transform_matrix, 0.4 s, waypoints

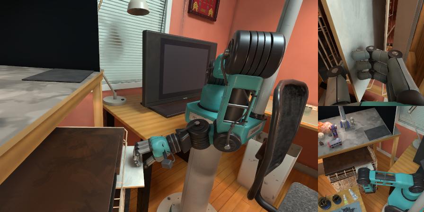R 518 30 79, 79 -48 -38, 33 -20 92, 0, tips 0 -26 124, 19 -16 96, 0 -15 99, -19 -16 97. Camera 735 373 405, -63 -69 -34, -76 65 9
matrix: 0.518 0.330 0.789 0.518 0.855 -0.196 -0.480 0.030 -0.003 0.923 -0.384 0.079; gripper: 0.000; thumb: 0.000 -0.026 0.124; index: 0.019 -0.016 0.096; middle: 0.000 -0.015 0.099; ring: -0.019 -0.016 0.097

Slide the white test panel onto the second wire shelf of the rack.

matrix: 0.518 0.327 0.790 0.517 0.855 -0.194 -0.481 0.030 -0.004 0.925 -0.381 0.079; gripper: 0.011; thumb: 0.000 -0.042 0.119; index: 0.019 -0.014 0.101; middle: 0.000 -0.015 0.098; ring: -0.019 -0.014 0.101
